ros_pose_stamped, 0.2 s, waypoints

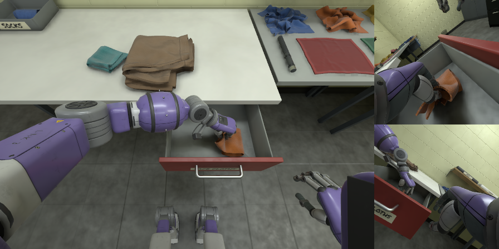R 194 -312 818, 47 0 -88, 88 0 47, 32, tips 15 24 124, 21 70 125, 4 70 125, -12 70 121. L 402 -153 690, 0 -12 -99, 4 99 -12, 2, tips 14 -38 124, 21 -53 126, 4 -57 125, -13 -50 123. Base. Head 0 62. Camera 163 0 1253, 47 0 -88, 0 -100 0
right_pose: {position: {x: 0.1945, y: -0.3119, z: 0.8179}, orientation: {x: 0.687, y: 0.685, z: 0.172, w: 0.173}}
right_gripper: {position: 0.0317}
right_thumb: {thumb_x: 0.0155, thumb_y: 0.0236, thumb_z: 0.1238}
right_index: {index_x: 0.0214, index_y: 0.0703, index_z: 0.1251}
right_middle: {middle_x: 0.0042, middle_y: 0.0704, middle_z: 0.1247}
right_ring: {ring_x: -0.0123, ring_y: 0.0703, ring_z: 0.1212}
left_pose: {position: {x: 0.4024, y: -0.1531, z: 0.6899}, orientation: {x: -0.019, y: -0.998, z: 0.061, w: 0.000}}
left_gripper: {position: 0.0021}
left_thumb: {thumb_x: 0.0140, thumb_y: -0.0379, thumb_z: 0.1241}
left_index: {index_x: 0.0208, index_y: -0.0533, index_z: 0.1264}
left_middle: {middle_x: 0.0037, middle_y: -0.0565, middle_z: 0.1247}
left_ring: {ring_x: -0.0129, ring_y: -0.0496, ring_z: 0.1225}
base: {forward: 0.0000, left: 0.0000, turn_left: 0.000}
head: {pan: 0.002, tilt: 1.083}

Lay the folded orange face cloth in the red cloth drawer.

right_pose: {position: {x: 0.1941, y: -0.3119, z: 0.8184}, orientation: {x: 0.687, y: 0.684, z: 0.173, w: 0.174}}
right_gripper: {position: 0.0316}
right_thumb: {thumb_x: 0.0155, thumb_y: 0.0229, thumb_z: 0.1237}
right_index: {index_x: 0.0213, index_y: 0.0710, index_z: 0.1251}
right_middle: {middle_x: 0.0043, middle_y: 0.0705, middle_z: 0.1249}
right_ring: {ring_x: -0.0123, ring_y: 0.0709, ring_z: 0.1212}
left_pose: {position: {x: 0.4024, y: -0.1631, z: 0.7019}, orientation: {x: -0.015, y: -0.998, z: 0.067, w: 0.000}}
left_gripper: {position: 0.0000}
left_thumb: {thumb_x: 0.0209, thumb_y: -0.0762, thumb_z: 0.1024}
left_index: {index_x: 0.0189, index_y: -0.0271, index_z: 0.1129}
left_middle: {middle_x: 0.0046, middle_y: -0.0458, middle_z: 0.1194}
left_ring: {ring_x: -0.0125, ring_y: -0.0475, ring_z: 0.1217}
base: {forward: -0.0001, left: -0.0004, turn_left: 0.000}
head: {pan: 0.001, tilt: 1.074}
